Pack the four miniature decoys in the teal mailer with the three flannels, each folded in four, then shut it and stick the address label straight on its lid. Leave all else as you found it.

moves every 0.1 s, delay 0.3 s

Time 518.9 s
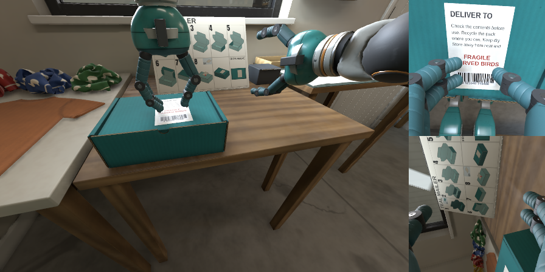C538 R536519349463525589510597477110t500436645i512563647m488563647e622510257 L484529318500600501597500524035t500527646i512475647m488475646e419462281 E488538

L500505500
L500503500
L500503500
L500504500
Lt500501500
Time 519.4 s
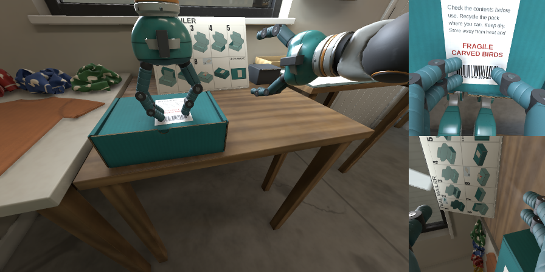C538 R536519349463526589510597476110t500436645i512563647m488563647e622510257 L485532315500600500597500524034t500526645i512475646m488475646e419464281 E488538

hold
Li500501500
Li500501501
Lt500501501
L500501500
L500497500t500501501i500501501
L500493500
L499488500t500504500i500496500m500496500
L497486499t500512500i500488500m500487500
L494485498t500520499i500479499m500480500
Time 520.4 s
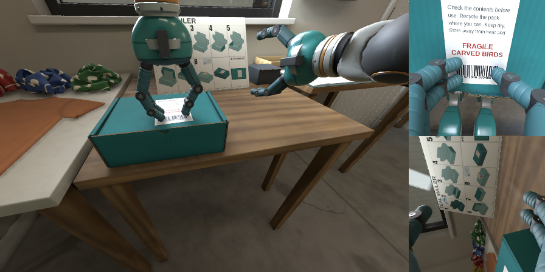C537 R536519349463526589510597476110t500436645i512563647m488563647e622510257 L485532315500600500597500524034t500526646i512475647m488475646e419464281 E488538

L491480497t500525499i500474499m500474500
L488476496t500529500i500472500m500473500
L482477495t500519500i500479500m500479500
L478481494
L475485493t500504499
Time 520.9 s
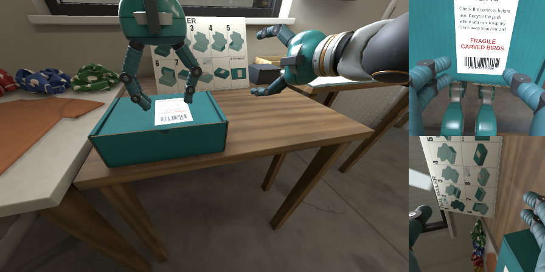C538 R536519349463525589510597477110t500436645i512563647m488563647e622510257 L483524314500600500597500524069t500544646i512458647m488458647e416459280 E488538

L473488492
L472491492t500501500
L473491492
L472492491
L471493491
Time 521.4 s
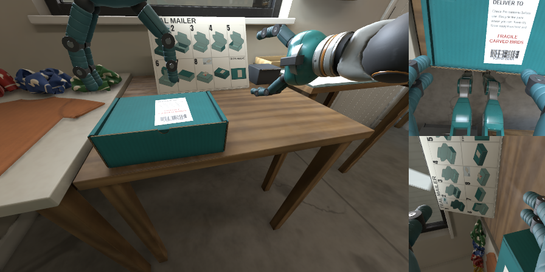C538 R536519349463525589510597477110t500436645i512563647m488563647e622510257 L471514311500600501597499524109t500564645i512437647m488437647e405454274 E488538

L471493491
L472492492499500500500
L473492492
L472493492
L471493491
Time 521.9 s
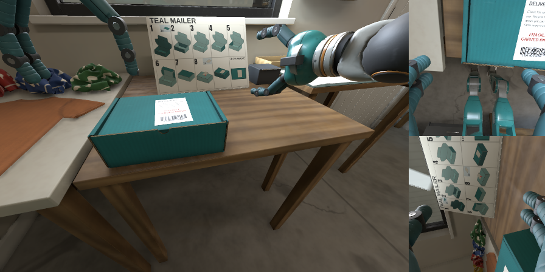C538 R536519349463525589510597477110t500436645i512563647m488563647e622510257 L455510306500600501597500524110t500564646i512437647m488437647e392451265 E488538

L472493491
L474493492
L477494494e488492482
L483496495
L489497496
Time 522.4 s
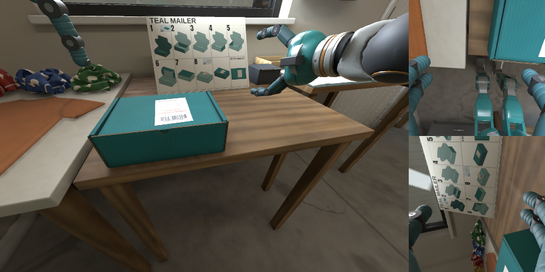C538 R536519349463525589510597477110t500436645i512563647m488563647e622510257 L440506301500600500597500524110t500564646i512437647m488437647e382449254 E488538

L494498498
hold
hold
hold
hold
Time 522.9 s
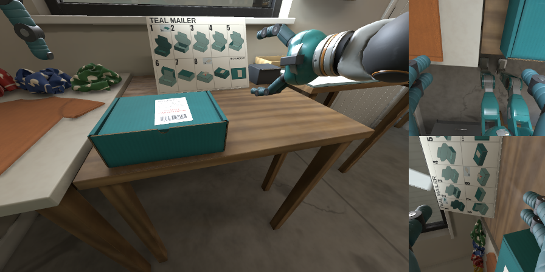C538 R536519349463525589510597477110t500436645i512563647m488563647e622509257 L432503299500600500597500524110t500564646i512437647m488437647e378446247 E488538

hold
hold
hold
hold
hold
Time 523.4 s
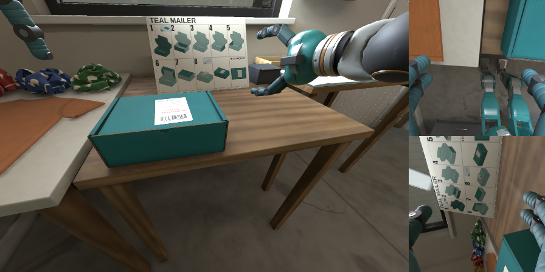C538 R536519349463525589510597476110t500436645i512563647m488563647e622509257 L432503299500600500597500524110t500564646i512437647m488437647e378446247 E488538

hold
hold
hold
hold
hold
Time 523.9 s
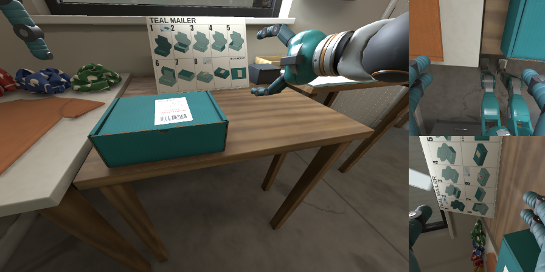C538 R536519349463526589510597476110t500436645i512563647m488563647e622509257 L432503299500600500597500524110t500564646i512437647m488437647e378446247 E488538

done
